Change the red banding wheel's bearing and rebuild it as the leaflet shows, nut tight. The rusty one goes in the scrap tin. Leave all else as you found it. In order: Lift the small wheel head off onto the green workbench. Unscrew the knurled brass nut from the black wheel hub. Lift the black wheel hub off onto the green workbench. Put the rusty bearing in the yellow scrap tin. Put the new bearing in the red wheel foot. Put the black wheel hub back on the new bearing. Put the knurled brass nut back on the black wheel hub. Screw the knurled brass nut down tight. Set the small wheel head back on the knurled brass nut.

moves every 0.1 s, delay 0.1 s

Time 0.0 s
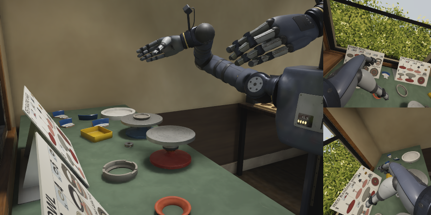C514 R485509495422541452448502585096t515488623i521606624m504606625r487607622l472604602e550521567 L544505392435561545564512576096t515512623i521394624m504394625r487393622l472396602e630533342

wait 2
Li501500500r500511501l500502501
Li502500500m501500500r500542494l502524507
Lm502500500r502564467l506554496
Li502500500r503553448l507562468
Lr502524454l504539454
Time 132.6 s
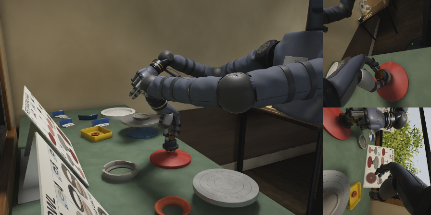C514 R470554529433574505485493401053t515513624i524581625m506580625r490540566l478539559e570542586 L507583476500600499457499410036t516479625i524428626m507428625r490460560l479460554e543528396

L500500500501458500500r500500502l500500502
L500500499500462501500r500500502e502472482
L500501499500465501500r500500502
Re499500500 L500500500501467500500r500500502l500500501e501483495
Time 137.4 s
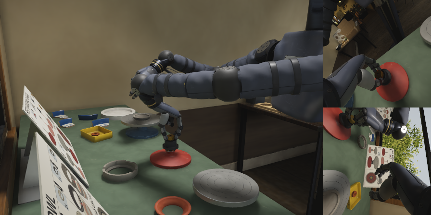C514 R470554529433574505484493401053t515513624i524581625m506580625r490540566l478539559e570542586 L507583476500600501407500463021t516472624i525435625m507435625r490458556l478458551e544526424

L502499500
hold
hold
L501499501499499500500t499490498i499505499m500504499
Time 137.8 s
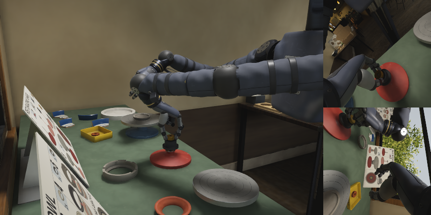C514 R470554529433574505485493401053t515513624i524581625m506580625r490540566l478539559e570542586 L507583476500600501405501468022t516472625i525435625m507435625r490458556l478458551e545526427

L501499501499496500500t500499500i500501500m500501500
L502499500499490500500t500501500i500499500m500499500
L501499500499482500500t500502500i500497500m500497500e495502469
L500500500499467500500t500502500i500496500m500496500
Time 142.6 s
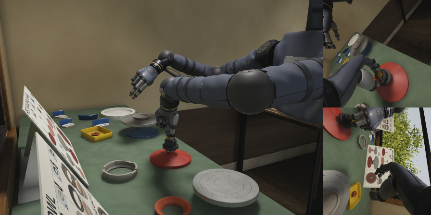C514 R470554529433574505485493401053t515513624i524581625m506580625r490540566l478539559e570542586 L507583476500600500504500400022t516472624i524436625m506435625r490459557l478459551e545524384

L500500500500548500500t499484496r500499499e493509541
L500500501500551500500
L500499501500552500500
L500499501500551500500r499498499
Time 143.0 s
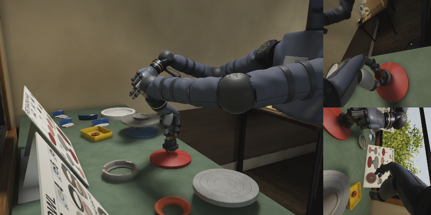C514 R470554529433574505484493401053t515513624i524581625m506580625r490540566l478539559e570542586 L507583476500600500438500421022t516472624i524436625m506435625r490458556l478458551e543528400

L500500501499548500500
L501499501499534501500
L501499501499515501500
hold
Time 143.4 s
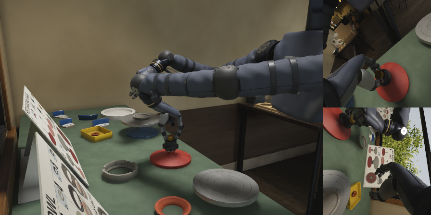C514 R470554530433574505485493401053t515513624i524581625m506580625r490540566l478539559e570542586 L507583476500600501405501467022t517473624i524436625m506436625r490457556l478458550e544526425

hold
L501499501499499500500t498486496i498507498m500506498
L501499501499496500500t499493498i499503499m500503499
L501499500499490500500t500501500i500499500m500499500e496499483
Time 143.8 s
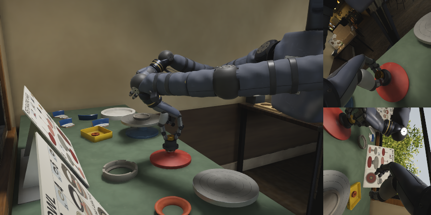C514 R470554529433574505485493401053t515513624i524581625m506580625r490540566l478539559e570542586 L507583476500600500406501467022t516473624i524436625m507435625r490457556l478458550e545526427

L500499500500481500500t500501500i500498500m500498500
L500500500500468500500t500502500i500497500m500497500
L500500500500456500500t501503500i500496500m500496500e497507439
L500500498500450500500t500504500i500494500m500495500r500501502l500501501
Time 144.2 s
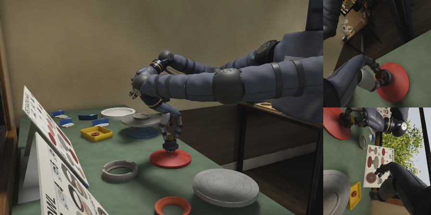C514 R470554530433574505485493401053t515513624i524581625m506580625r490540566l478539559e570542586 L507583477500600500423500436028t516476625i524433625m507433625r490457556l478458550e543527415

L501500498500449500500m500496500r500502506l501502505
L501500499500450500500t499501500m500497500r500502504l500502504e507495449
L500500500501452501500r501503504l501501506e505481460
L500500500501458501500r501502504e503473473
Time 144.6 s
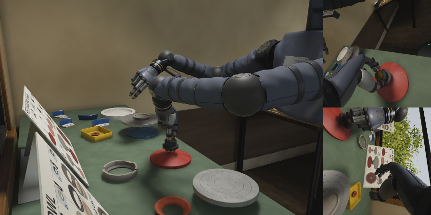C514 R470554529433574505485493401053t515513624i524581625m506580625r490540566l478539559e571542586 L507583476501600499487499401036t516479625i524428625m507428625r490459560l478460555e544527390

L501500500501464500500l501500504
L501500499500467500500r500500502
Re500501500 L501500499500467500500r500500502e500484496
Re500501500 L500500500500467500500e501505497
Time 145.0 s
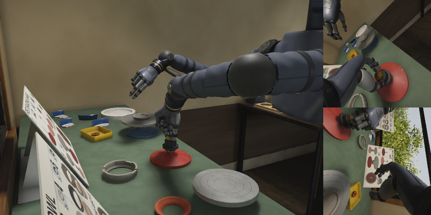C514 R470554529433574505485493401053t515513624i524581625m506580625r490540566l478539559e571542586 L507583476500600499540499408036t515479625i524428625m507428625r491461564l479461559e545516383

L500500500500467500500e502527499
L499499500500462500500r499499501e501532506
L499500500500455500500
L500500501500450501500
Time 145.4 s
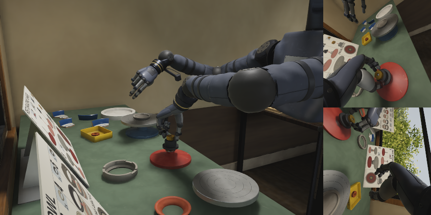C514 R470554529433574505485493401053t515513624i524581625m506580625r490540566l478539559e570542586 L507583476501600500581499442036t515479625i524428625m507428625r490460565l479461559e546523383

L500500501499449501500
L500500501499449500500
L500500500499450500500e496508545
L501500499499464500500
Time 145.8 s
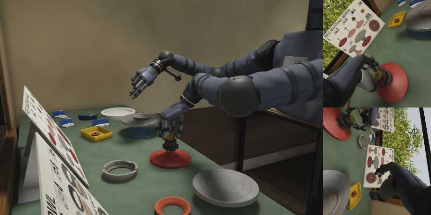C514 R470554529433574505485493401053t515513624i524581625m506580625r490540566l478539559e570542586 L507583477500600501599500512036t515479625i524428625m507428625r490460566l479461559e544529396

L501500500499484500500
hold
L501501499499500499500
hold
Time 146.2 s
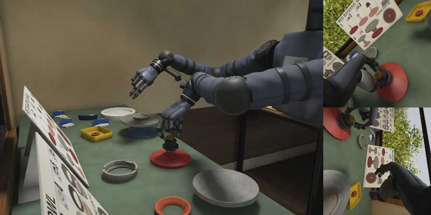C514 R470554529433574505485493401053t515513624i524581625m506580625r490540566l478539559e570542586 L507583476500600501594500535036t515479625i524428625m507428625r490460566l479461559e543531405

Lt500498500i500502500m500501500
Lt500494500i500505500m500505500
L500499500
L500499499500501500500t500495500i500505500m500505500
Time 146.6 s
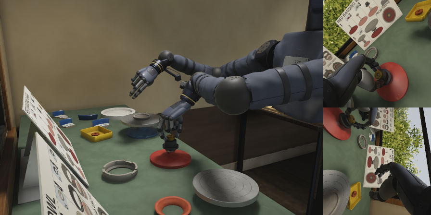C514 R470554529433574505485493401053t515513624i524581625m506580625r490540566l478539559e570542586 L507583476500600500594500535030t515475625i524431625m507430625r490460566l479461559e543531405

Lt500495500i500505500m500505500
L500500500500501500500t499500500i500505500m500505500
L500500500500503500500t500497499i499501499m500501499
L500500500500511500500t500490497i499504498m500503498r500500499l500500499
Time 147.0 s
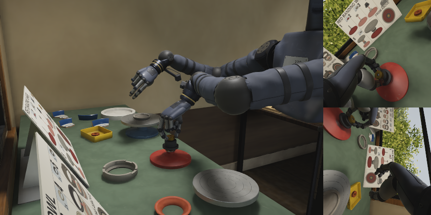C514 R470554529433574505485493401053t515513624i524581625m506580625r490540566l478539559e570542586 L507583476500600500594500533024t515474625i524435626m507434626r490460566l479461559e543530405

L501500500500521500500t501483495i499506498m499506497r500500497l500500497
L500500499500532500500t501482495i499508498m499507497e501491472
L500500499500542500500m500508497r500500497
L500499500501548500500r500500497l501499498
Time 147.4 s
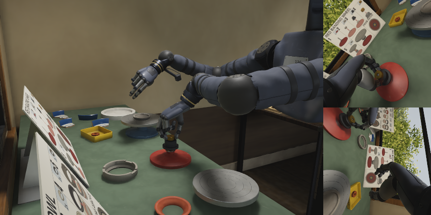C514 R470554529433574505485493401053t515513624i524581625m506580625r490540566l478539559e570542586 L507583476500600499600500496022t516472624i524435625m506434625r490460563l478460557e543529397

L500499500501550499500m500507498l501499498e507492464
L500499500501547500500r500500497l501499498
L500499500501542500500r500499497l500500498e503485483
L500499500501539500500
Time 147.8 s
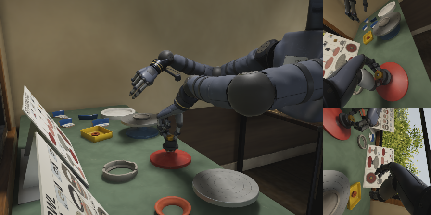C514 R470554529433574505485493401053t515513624i524581625m506580625r490540566l478539559e570542586 L508583476500600499574499433022t516471624i524435625m506434625r490460560l479459554e546525383

L500499500501537500500r500499497l500500498
L499499500501536500500
L499500501500536500500
L500500501500538500500t500484495r500499499l500499499e497511515
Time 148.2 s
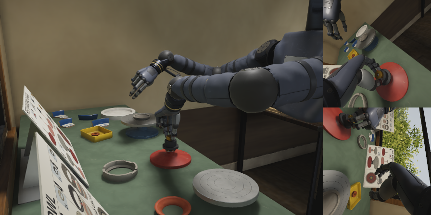C514 R470554529433574505485493401053t515513624i524581625m506580625r490540566l478539559e570542586 L507583476500600500528500404022t516472624i524435625m506435625r490459557l478459552e546523381

L500499501500540500500
L500499501500543499500
L500500501500547499500t499483495r500498499
L500500501500550500500e494499552
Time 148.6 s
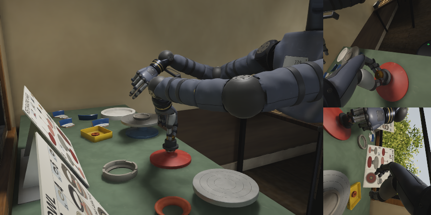C514 R470554529433574505485493401053t515513624i524581625m506580625r490540566l478539559e570542586 L507583476500600500468500405022t516472624i524435625m506435625r490458556l478458551e544528390

L501499501500550500500
L501499501499548500500
L501500501499546500500
L501499501499533500500
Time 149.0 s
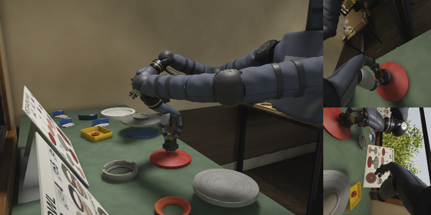C514 R470554529433574505484493401053t515513624i524581625m506580625r490540566l478539559e570542586 L507583476500600501414500449022t516471624i524435625m506435625r490457556l478458551e543527414

hold
L501499501499504500500t497484495
L502499500499501500500
hold
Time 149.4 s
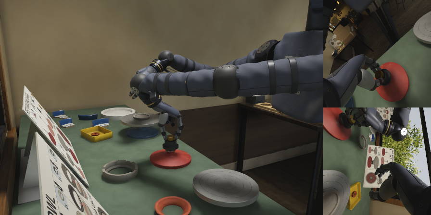C514 R470554529433574505485493401053t515513624i524581625m506580625r490540566l478539559e570542586 L507583476500600501405501469022t516471624i524435625m506435625r490457556l478458551e545526427

L501499501
hold
hold
L501499501499499500500t499485496m500506498
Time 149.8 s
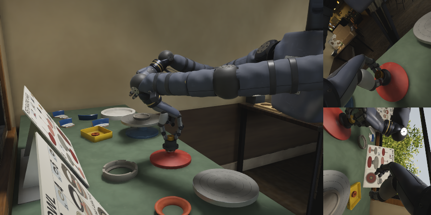C514 R470554529433574505485493401053t515513624i524581625m506580625r490540566l478539559e570542586 L507583476500600501405500468022t515472624i524435625m506435625r490457556l478458551e545526427

L501499501499496500500t499493498i499503499m500503499
L501499501499490500500t500501500i500499500m500499500
L501499501499482500500t500502500i500498500m500498500e496501470
L501500501500468500500t500503500i500497500m500497500
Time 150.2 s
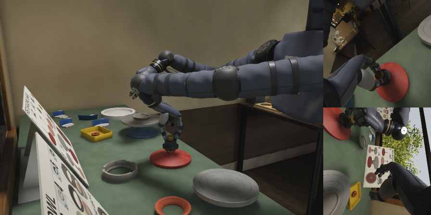C514 R470554529433574505485493401053t515513624i524581625m506580625r490540566l478539559e570542586 L507583476500600500409500459024t515474624i524434625m506434625r490457556l478458551e544526424

L501500499500456500500t500503500i500496500m500496500
L501500498500450500500t500504500i500495500m500495500r500501502l500501501e501506435
L501500498500450500500r500502506l500500503
L501499499500451500500t500502500r500502504l500501503
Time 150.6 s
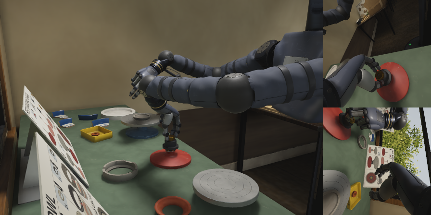C514 R470554529433574505485493401053t515513624i524581625m506580625r490540566l478539559e570542586 L507583476500600499452499412033t515478624i524429625m506429625r490457557l478459552e543528401

L500500500501452500500r500503504l501502506e506483459
L500500500501457500500r500502504
L501500499501464500500l500500503
L501500499500467500500l500500502
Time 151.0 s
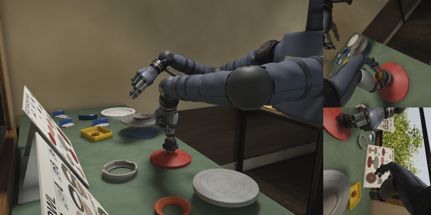C514 R470554529433574505485493401053t515513624i524581625m506580625r490540566l478539559e570542586 L507583476501600500516500401036t515479624i524428625m506428625r490461563l479461558e545522384

L501500500500467500500r500500502e501488495
L501500500500467500500e501506498
L500501500500466500500r500499501e502527501
L499500500500461500500r500499501e502533506
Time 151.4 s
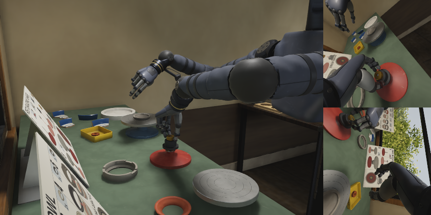C514 R470554529433574505485493401053t515513624i524581625m506580625r490540566l478539559e570542586 L508583476501600500560499420036t515479624i524428625m506428625r490461565l478461559e546518381

L499500500499454500500
L499499501499450501500
L500499501499450501500
L501500500499466500500
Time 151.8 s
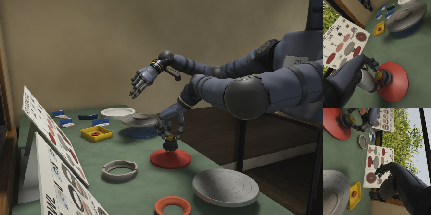C514 R470554529433574505485493401053t515513624i524581625m506580625r490540566l478539559e570542586 L507583476500600501597500476036t515479624i524428625m506428625r490460566l478461559e545528388

L500500499499486500500
hold
hold
Lt500497500i500502500m500502500
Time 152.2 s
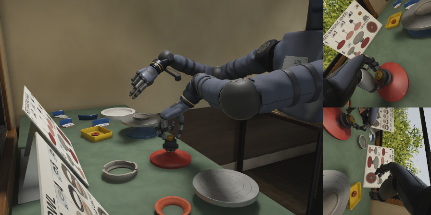C514 R470554529433574505485493401053t515513624i524581625m506580625r490540566l478539559e570542586 L507583476500600500600500497036t515479624i524428625m506428625r490460566l478461559e544531395

Lt500495500i500505500m500505500
L500500501t500495500
L500500500500501500500t500495500i500505500m501505500
L500500500500502500500t500496500i500505500m501505500
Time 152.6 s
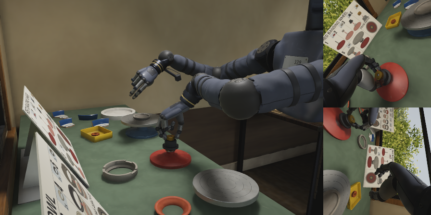C514 R470554529433574505485493401053t515513624i524581625m506580625r490540566l478539559e570542586 L507583476500600500600500497027t515475624i524432625m506432625r490460566l478461559e544531395

L500500500500505500500t500501500i500505500m500505500
L501500500500514500500t500498500i499500500m500501500
L501500500500524500500t501491498i499502499m500503498r500500499e502493481
L501501499500538500500t501484496i499505498m500505497r500500497l501500497
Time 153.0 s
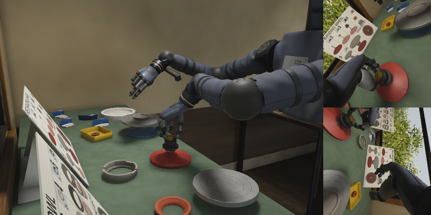C514 R470554529433574505485493401053t515513624i524581625m506580625r490540566l478539559e570542586 L507583476500600499598500482025t515474625i524435626m506434626r490460566l478461559e544530393

L501500499500547500500t501482495i499508498m500508497
L501500500501547499500r500500497e504484477
L500500500501542499500i498509498m500509497r500500497l501500498
L500499500501538500500l500500498
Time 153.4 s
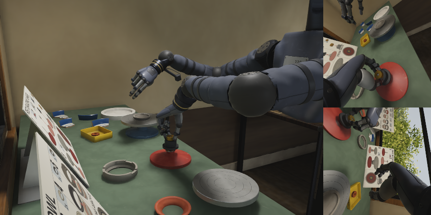C514 R470554529433574505485493401053t515513624i524581625m506580625r490540566l478539559e570542586 L507583476501600499567499426022t515471624i524435625m506434625r491460563l479461556e546525382

L500499500501537500500r500500497l500500498
L500499500501537500500r499500497l500500498
L500499500501537500500
L500500501500541500500t500483495r500499498l500499498e496509521
